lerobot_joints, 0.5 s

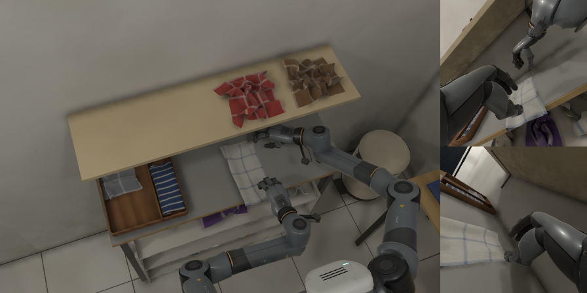R joints 53 56 -77 68 1 28 71, 705 -162 83, 32 41 -85, 53 67 52, 35, tips 17 21 124, 26 73 124, 6 73 124, -15 73 121. L joints 46 13 -83 96 -23 -94 96, 513 -117 79, 52 4 -85, -85 -5 -52, 35, tips 16 -21 124, 26 -73 125, 6 -73 125, -15 -73 121. Torso joints 578. Base. Camera 19 290 1501, 44 -18 -88, -34 -94 3
{"right_j1.pos": 53.1, "right_j2.pos": 56.4, "right_j3.pos": -76.6, "right_j4.pos": 68.0, "right_j5.pos": 0.5, "right_j6.pos": 27.6, "right_j7.pos": 71.2, "right_grip.pos": 36, "right_thumb_x.pos": 16.5, "right_thumb_y.pos": 21.1, "right_thumb_z.pos": 123.5, "right_index_x.pos": 25.9, "right_index_y.pos": 72.5, "right_index_z.pos": 124.4, "right_middle_x.pos": 5.6, "right_middle_y.pos": 72.6, "right_middle_z.pos": 124.3, "right_ring_x.pos": -14.9, "right_ring_y.pos": 72.8, "right_ring_z.pos": 120.8, "left_j1.pos": 45.7, "left_j2.pos": 12.9, "left_j3.pos": -82.8, "left_j4.pos": 96.1, "left_j5.pos": -22.6, "left_j6.pos": -94.2, "left_j7.pos": 96.2, "left_grip.pos": 37, "left_thumb_x.pos": 16.4, "left_thumb_y.pos": -20.9, "left_thumb_z.pos": 123.7, "left_index_x.pos": 25.9, "left_index_y.pos": -72.6, "left_index_z.pos": 124.6, "left_middle_x.pos": 5.6, "left_middle_y.pos": -72.7, "left_middle_z.pos": 124.7, "left_ring_x.pos": -14.9, "left_ring_y.pos": -72.7, "left_ring_z.pos": 121.2, "t1.pos": 577.6, "forward.pos": 0.0, "left.pos": 0.0, "turn_left.pos": 0.0}

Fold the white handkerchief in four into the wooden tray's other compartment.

{"right_j1.pos": 27.6, "right_j2.pos": 64.0, "right_j3.pos": -53.7, "right_j4.pos": 91.9, "right_j5.pos": 3.5, "right_j6.pos": 14.9, "right_j7.pos": 58.4, "right_grip.pos": 40, "right_thumb_x.pos": 16.5, "right_thumb_y.pos": 18.9, "right_thumb_z.pos": 123.5, "right_index_x.pos": 25.9, "right_index_y.pos": 74.7, "right_index_z.pos": 124.4, "right_middle_x.pos": 5.6, "right_middle_y.pos": 74.1, "right_middle_z.pos": 124.3, "right_ring_x.pos": -14.8, "right_ring_y.pos": 74.3, "right_ring_z.pos": 120.8, "left_j1.pos": 44.7, "left_j2.pos": 29.4, "left_j3.pos": -88.9, "left_j4.pos": 108.0, "left_j5.pos": -31.4, "left_j6.pos": -82.5, "left_j7.pos": 100.2, "left_grip.pos": 41, "left_thumb_x.pos": 16.4, "left_thumb_y.pos": -18.8, "left_thumb_z.pos": 123.7, "left_index_x.pos": 25.9, "left_index_y.pos": -75.4, "left_index_z.pos": 124.6, "left_middle_x.pos": 5.6, "left_middle_y.pos": -75.5, "left_middle_z.pos": 124.7, "left_ring_x.pos": -14.8, "left_ring_y.pos": -74.2, "left_ring_z.pos": 121.2, "t1.pos": 576.6, "forward.pos": 0.0, "left.pos": 0.0, "turn_left.pos": 0.0}
